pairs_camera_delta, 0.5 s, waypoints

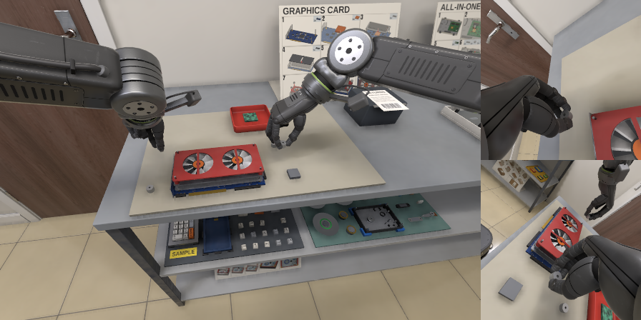R 96 -40 469, 1 71 71, -100 8 -6, 7, tips 13 28 104, 20 48 105, 5 48 105, -8 34 48, -18 34 44. L -181 -35 466, 1 72 70, 57 57 -59, 7, tips 13 -30 104, 21 -50 106, 5 -49 105, -8 -34 48, -18 -34 43. Base. Camera 386, 0 -71 -71

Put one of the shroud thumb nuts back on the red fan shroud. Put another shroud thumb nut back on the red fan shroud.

R: position x=-52 y=+39 z=-35 rotation rx=-0.7 ry=-25.2 rz=-24.5 grip=-7 thumb thumb_x=+2 thumb_y=+13 thumb_z=-4 index index_x=-2 index_y=-7 index_z=-3 middle middle_x=+0 middle_y=-5 middle_z=-3 ring ring_x=+0 ring_y=+1 ring_z=-1 little little_x=+0 little_y=+0 little_z=+0 | L: position x=+35 y=-1 z=+3 rotation rx=+0.6 ry=-20.9 rz=-19.6 grip=-7 thumb thumb_x=+1 thumb_y=-13 thumb_z=-4 index index_x=-2 index_y=+8 index_z=-3 middle middle_x=+0 middle_y=+5 middle_z=-2 ring ring_x=+0 ring_y=-1 ring_z=-1 little little_x=+0 little_y=+0 little_z=+0 | base forward=+0 left=+0 turn_left=+0.0
